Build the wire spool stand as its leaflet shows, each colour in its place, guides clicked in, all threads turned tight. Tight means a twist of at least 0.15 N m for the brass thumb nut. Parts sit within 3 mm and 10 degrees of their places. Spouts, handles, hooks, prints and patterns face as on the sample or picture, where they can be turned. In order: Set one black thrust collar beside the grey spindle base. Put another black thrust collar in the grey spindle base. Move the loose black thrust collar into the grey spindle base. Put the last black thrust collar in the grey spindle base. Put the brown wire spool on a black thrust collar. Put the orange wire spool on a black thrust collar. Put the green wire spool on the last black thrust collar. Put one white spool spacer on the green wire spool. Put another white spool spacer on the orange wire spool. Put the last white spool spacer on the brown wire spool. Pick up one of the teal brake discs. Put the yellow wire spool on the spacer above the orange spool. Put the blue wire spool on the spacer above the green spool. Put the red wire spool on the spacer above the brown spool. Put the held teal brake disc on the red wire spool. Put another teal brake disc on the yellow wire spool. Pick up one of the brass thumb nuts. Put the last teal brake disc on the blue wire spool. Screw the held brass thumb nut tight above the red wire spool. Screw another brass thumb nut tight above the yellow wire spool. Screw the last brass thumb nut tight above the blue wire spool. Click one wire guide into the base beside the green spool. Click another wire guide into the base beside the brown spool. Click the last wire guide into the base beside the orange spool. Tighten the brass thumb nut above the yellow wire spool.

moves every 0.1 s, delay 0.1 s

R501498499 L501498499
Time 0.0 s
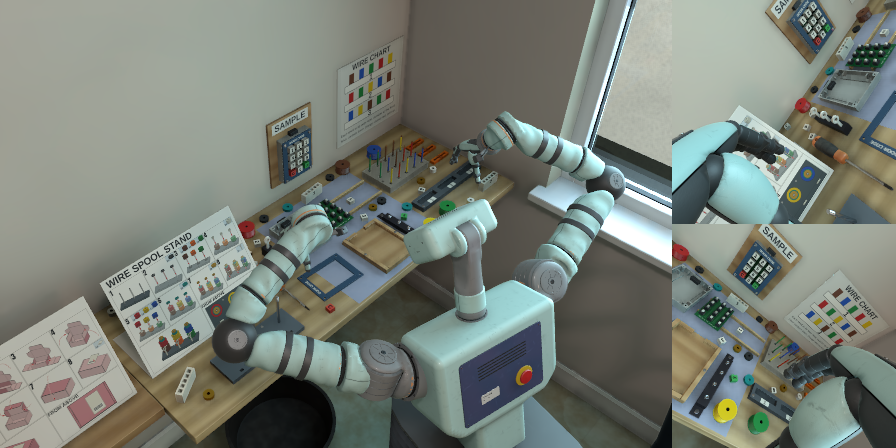C542 R584780611500600500446500584081t513490603i518589604m503590605e664766579 L475793544500600500554500416081t513510603i518411604m503410605e448777467

R501495498 L501495498
R501489497e499494501 L501489497e503488496
R502481497501500501500e500486500 L502482497501500501500e505477492
R502475496e500478499 L502475497e506472492
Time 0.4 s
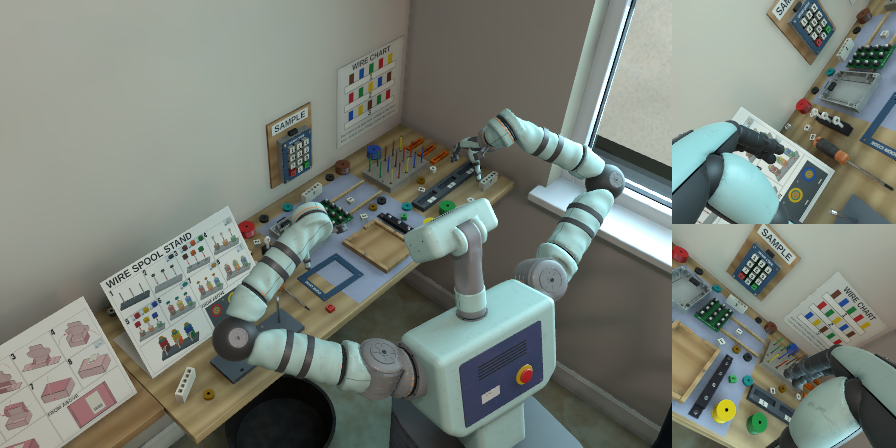C542 R584775611500600500446500584081t513490603i518589604m503590605e664763579 L475788544500600500554501416081t513510603i518411604m503410605e450771465

R502472496e498475499 L502472497e506471495
R501473499e497475499 L501473498e506472496
R499476501e498476498 L500476500e505474496
R499480501e498478498 L499479501e505477497
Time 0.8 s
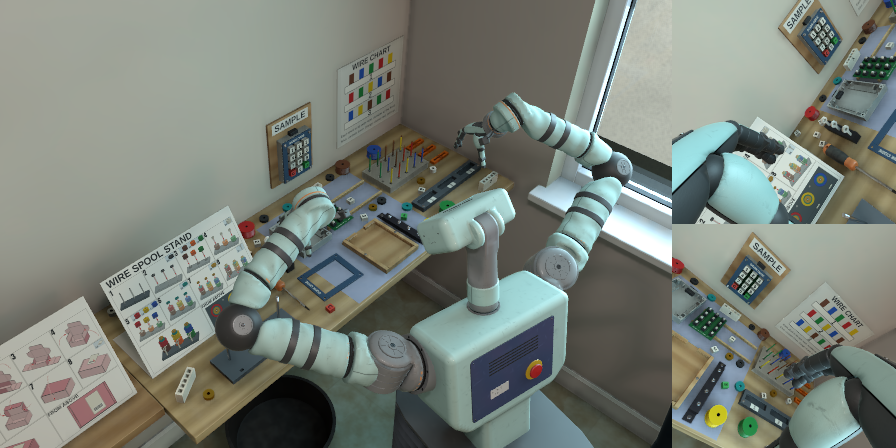C542 R584764610499600500446499584081t513490603i518589604m503590605e663752577 L476776543499600501554501416081t513510603i518411604m503410605e453758462

R500482500e499481498 L499482500e504480497
R500483499e499482499 L500483499e503482497
R500481499e499480499 L501481499e504480498
R500479499e498479498 L501479499e504478498
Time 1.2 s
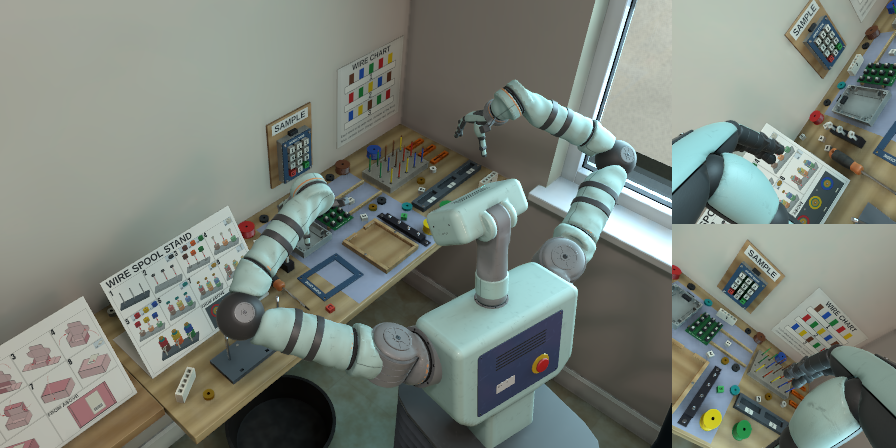C542 R584756610499600500446499584081t513490603i518589604m503590605e664743576 L476769543499600501554501416081t513510603i518411604m503410605e455748461

R500482499e498481499 L500482499e504480498
R500483500e498482500 L499482501e503481499
R499484501500500499500e498481500 L499484501500500499500e503480499
R499489501e498485500 L500490500e503483498
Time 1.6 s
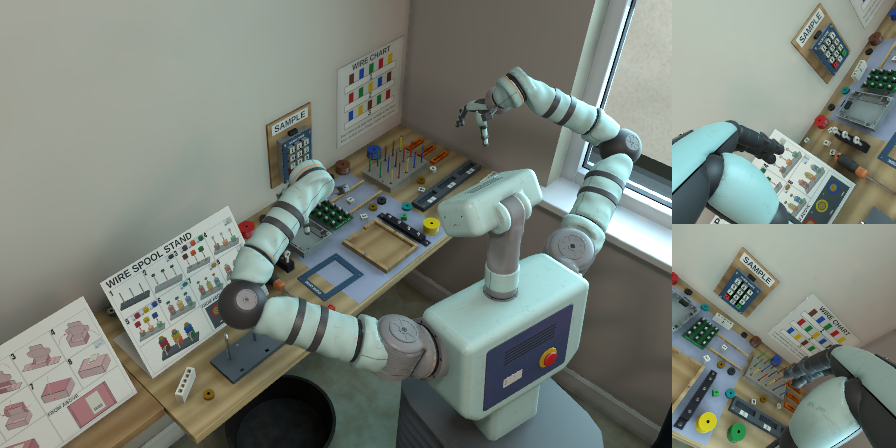C542 R584748611500600500446500584081t513490603i518589604m503590605e663734576 L475761544500600500554500416081t513510603i518411604m503410605e456739459

R500496500e499495501 L500497500e501492500
R500500500 L500499500500500500500
hold
hold
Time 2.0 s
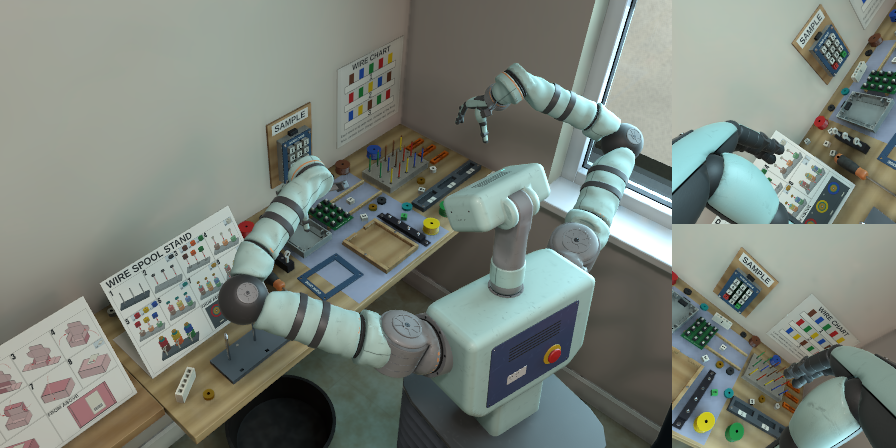C542 R584748611500600500446500584081t513490603i518589604m503590605e663733576 L475761544500600500554500416081t513510603i518411604m503410605e457737459

hold
B501500501
B508501510
B520502527
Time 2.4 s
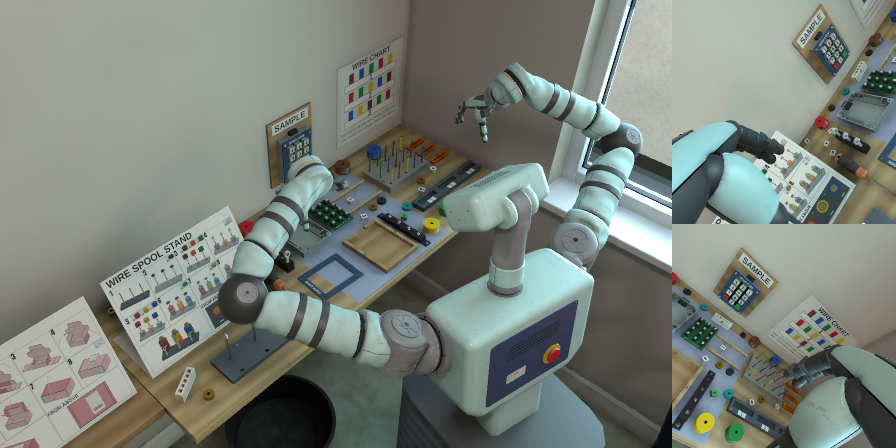C542 R582748611500600501445500584081t513490603i518589604m503590605e661733578 L474760543500600500555500416081t513510603i518411604m503410605e456737458

R496500502499500500500 B533503544
R493501505 B541504554
B542504556
L497500500 B538504551
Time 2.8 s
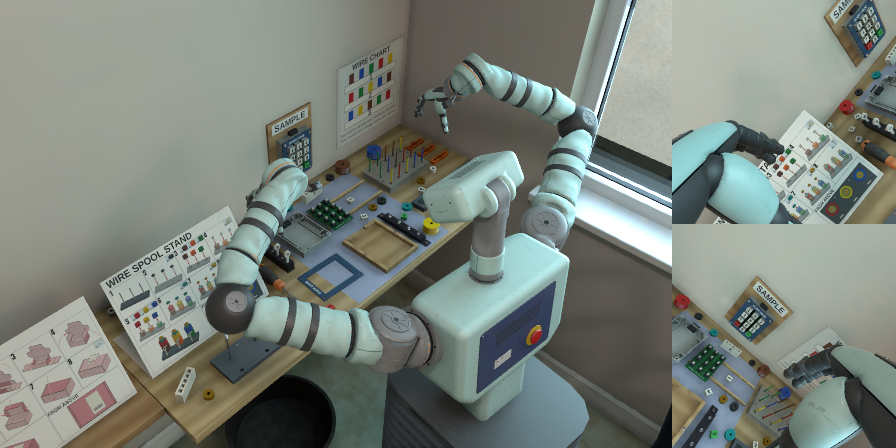C542 R548749624500600499433501574081t513490603i518589604m503590605e633733601 L453761540500600500567499426081t513510603i518411604m503410605e449737452

B529503538
B515501521
hold
hold
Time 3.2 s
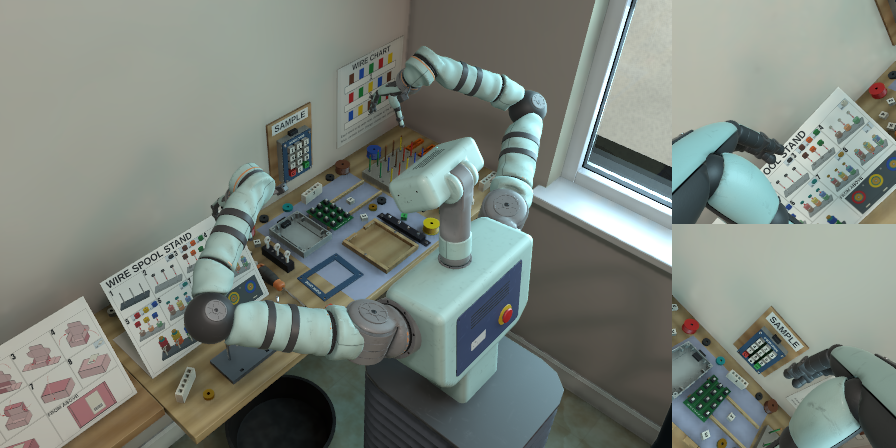C542 R532748625500600500428501569081t513490603i518589604m503590605e619733610 L443761534501600500572500431081t513510603i518411604m503410605e446737446

hold
hold
hold
hold
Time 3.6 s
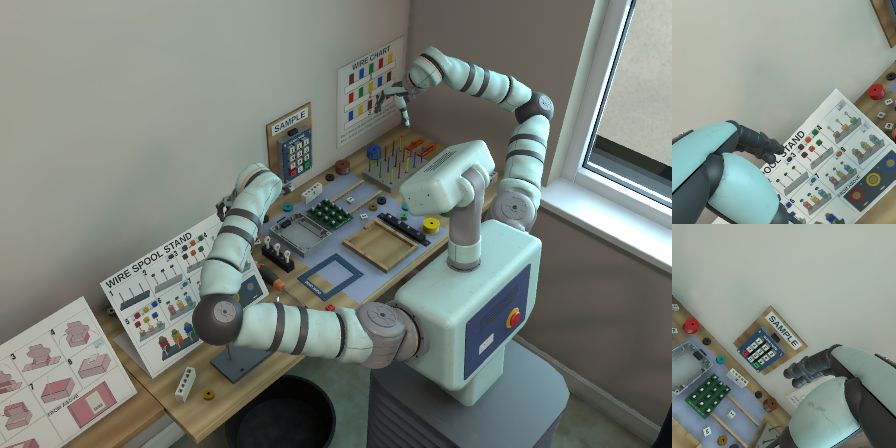C542 R533748626500600499428501569081t513490603i518589604m503590605e619733610 L444761535500600500572500431081t513510603i518411604m503410605e446737448

hold
hold
hold
hold
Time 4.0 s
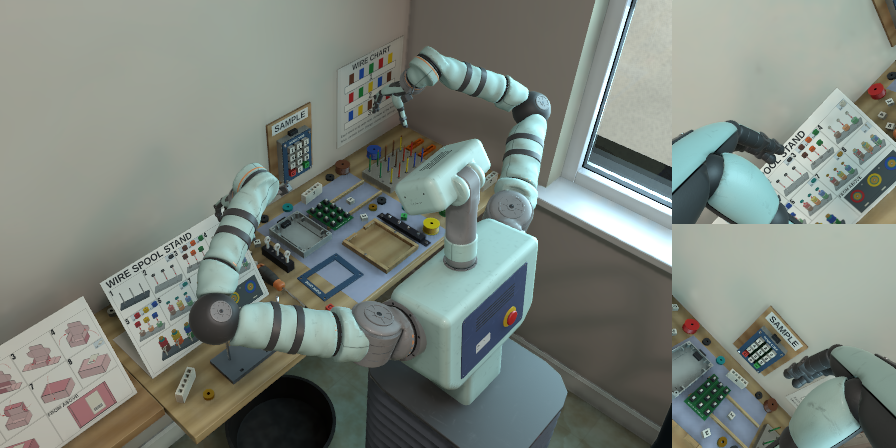C542 R533748625500600500428500569081t513490603i518589604m503590605e619733610 L444760534500600500572500431081t513510603i518411604m503410605e446737447

Rm500498500
Ri498500500m500484499
Ri496500500m500463488
Ri496500500m501454468
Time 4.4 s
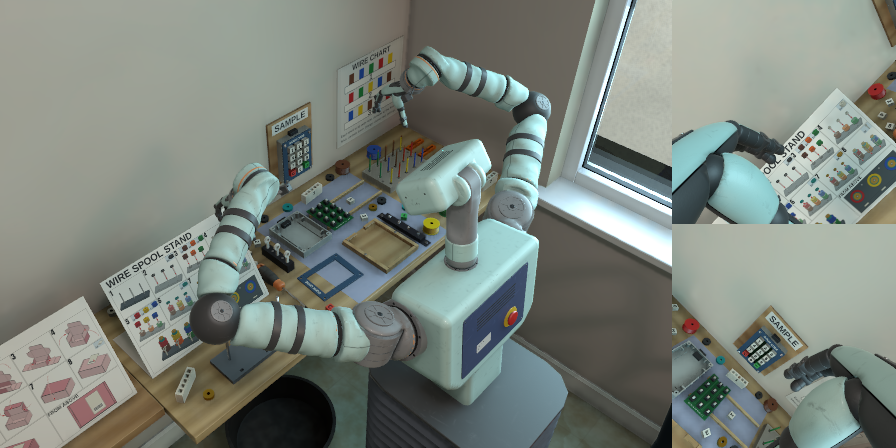C542 R533748626500600500428500569077t513490603i516589604m503570603e619733610 L444761535500600500572500431081t513510603i518411604m503410605e446737448

Ri497500500m502466463
hold
hold
Rm500499494
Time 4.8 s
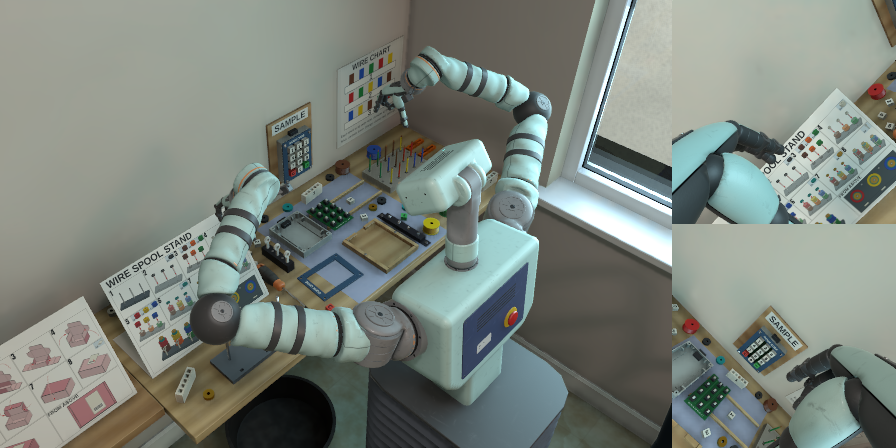C542 R533748625500600500428500569061t513489603i513589604m505537567e619733610 L444760535500600500572500431081t513510603i518411604m503410605e446737447

hold
R500499499m500500497
R498499497499501502500
R494500496496501504500
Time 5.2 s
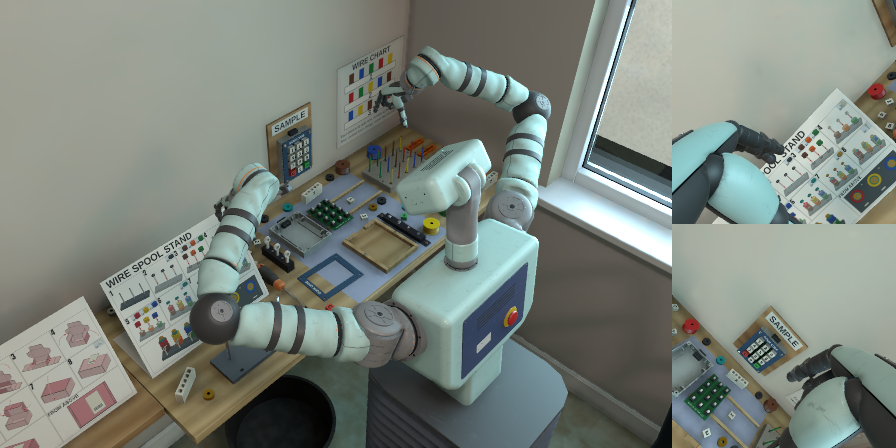C542 R533748625499600499428500570061t513489603i513589604m505537563e619733610 L444761535500600500572500431081t513510603i518411604m503410605e446737447

R490501494493502507500
R485501492490504510500
R481501490487505512500e495503503
R477500487483506514500e495503503
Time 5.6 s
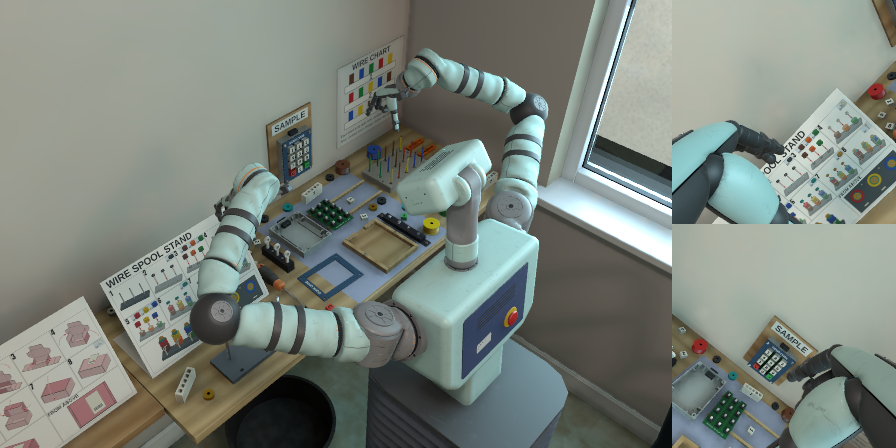C542 R525749622485598484432501573061t513489603i513589604m505536562e617735611 L444761535500600500572500431081t513510603i518411604m503410605e446737447

R474499484479507517500e494506504
R472497483474509519500e494509505
R470493483468511520500e493509505
R469489483463513520500e493512506
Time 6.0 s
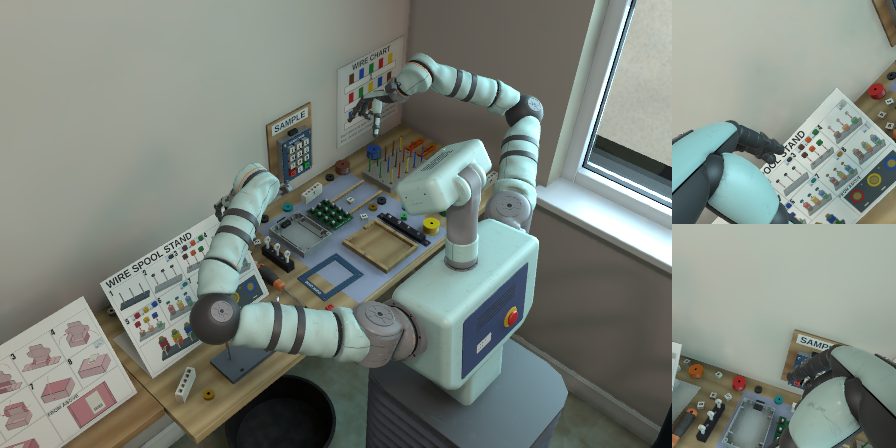C542 R511747614456577453441515579061t513489603i513589604m505536562e615738613 L444761535500600500572500431081t513510603i518411604m503410605e446737447

R470485484457514521500e491515507
R472479489451515521500e493514506
R474475495445516520500e493515506
R478473504439516519500e493517506
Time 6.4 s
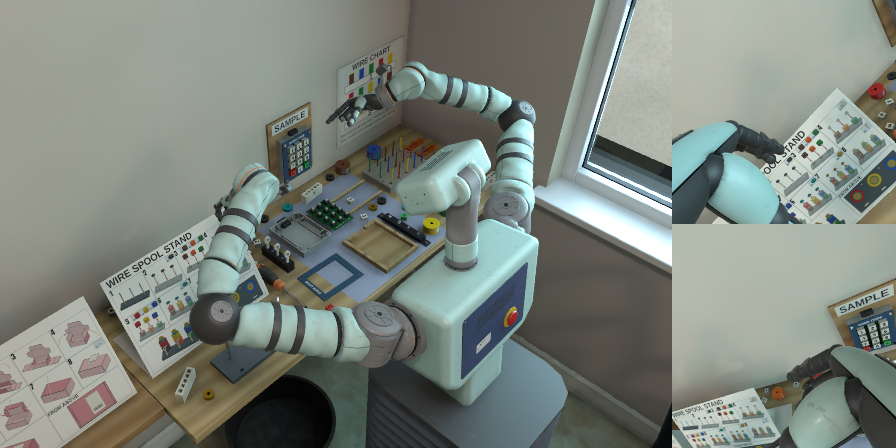C542 R497737608428514432448554566061t513489603i513589604m505536562e611744616 L444760535500600500572500431081t513510603i518411604m503410605e446737447

R482473515434516519500e495520506 L501499499
R487476527430515518500e494522506
R493481539426514518500
R499491549424513518500
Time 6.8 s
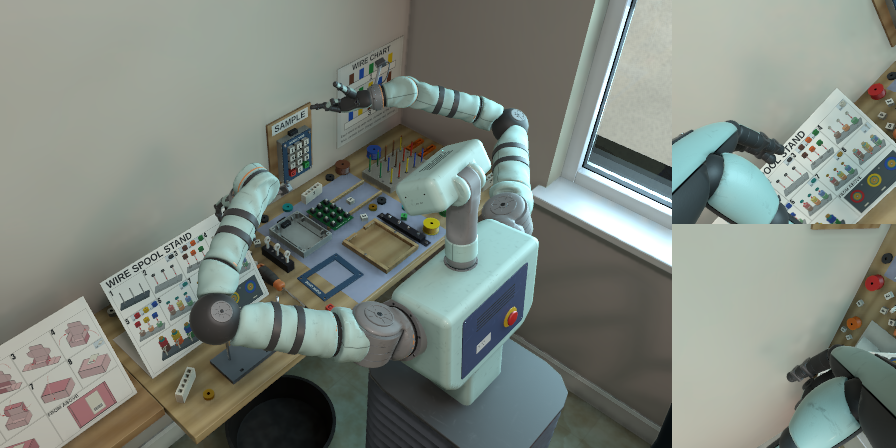C542 R491725621423440479438579502061t513489603i513589604m505536562e609752618 L444761535500600500572500431081t513510603i518411604m503410605e446737447

R504502557422512520500
R510514562422512522500
R516526565422512525500e497525502
R522536565423512528500e497524501
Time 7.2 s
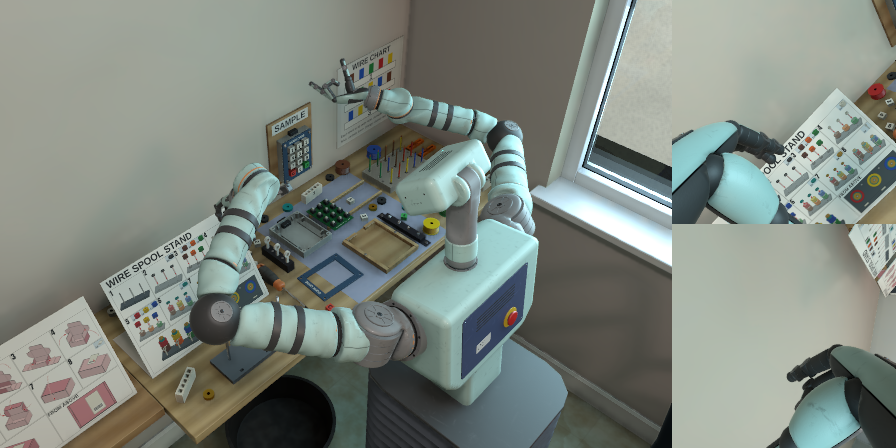C542 R495732652448449568416519450061t513489603i513589604m505536562e608762619 L444761535500600500572500431081t513510603i518411604m503410605e446737447

R526544561425514532500e497526500
R530553556428517534500e496525500
R532560548431520535500e496523499
R533565536436523534500e496523498
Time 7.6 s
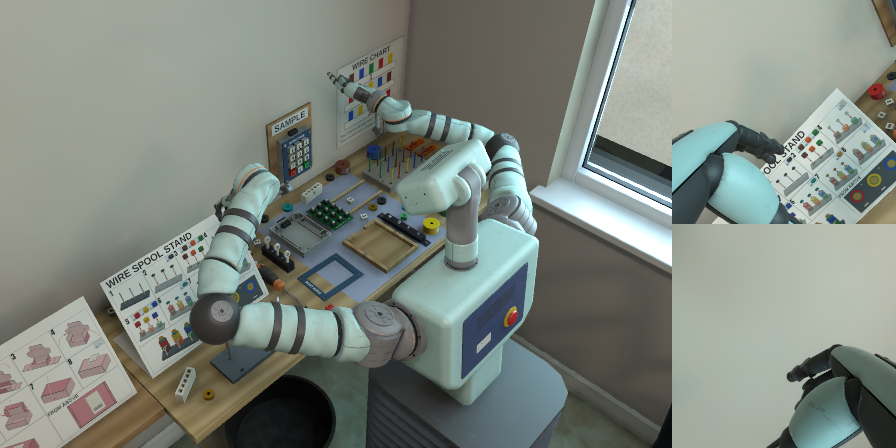C542 R508757678476529593422438499061t513489603i513589604m505536562e608773619 L444761535500600500572500431081t513510603i518411604m503410605e446737447

R533567525442525531500e497522497
R532567514448526528500e498521497
R530563505454527525500e497520497
R528557499460527521500e497518497
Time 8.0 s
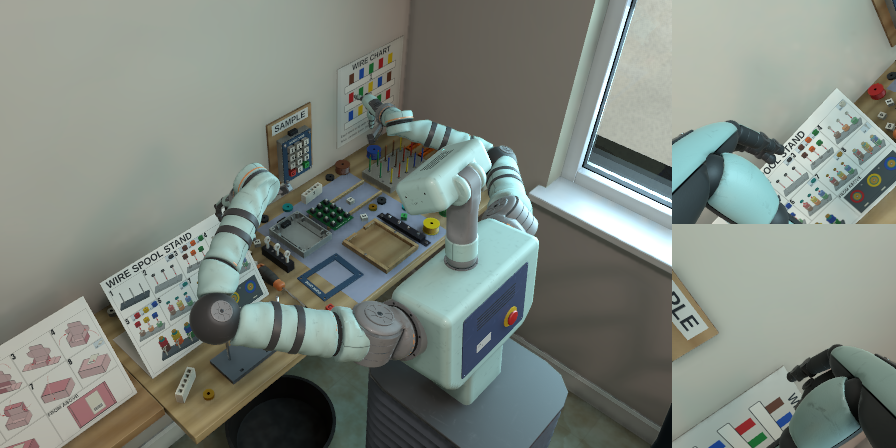C542 R522789684479582554467443575061t513489603i513589604m505536562e608782617 L444761535500600500572500431081t513510603i518411604m503410605e446737447

R525550494465526516500e497516497
R522543491470523513500e497514497
R519536489475520510500e498512497
R516528489480517507500
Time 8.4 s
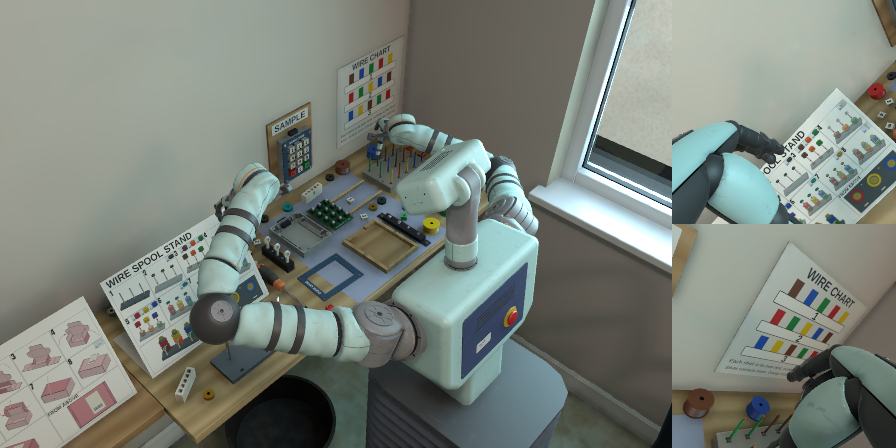C542 R532810680473594520507482598061t513489603i513589604m505536562e609788616 L444761535500600500572500431081t513510603i518411604m503410605e446737447

R513521491485514504500
R509514493490510503500
R505508494494506502500
R503502497
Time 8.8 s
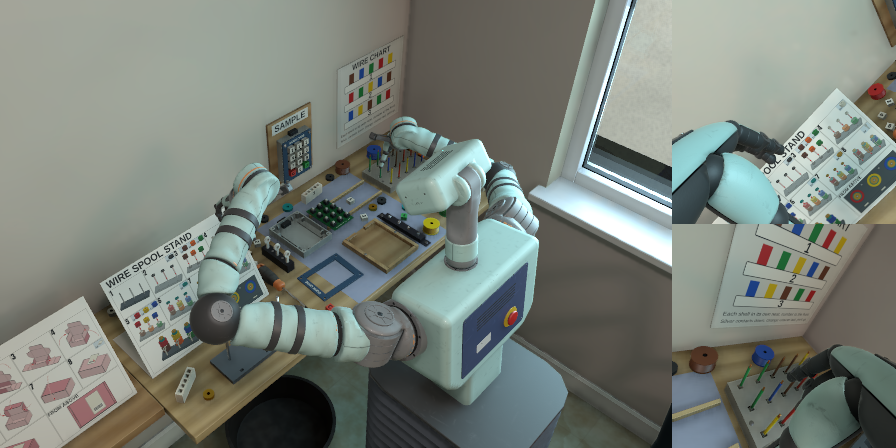C542 R536818677470595508523499597061t513489603i513589604m505536562e609791615 L444761535500600500572500431081t513510603i518411604m503410605e446737447

R501499499499501500500
R501498499
hold
hold
R500498499
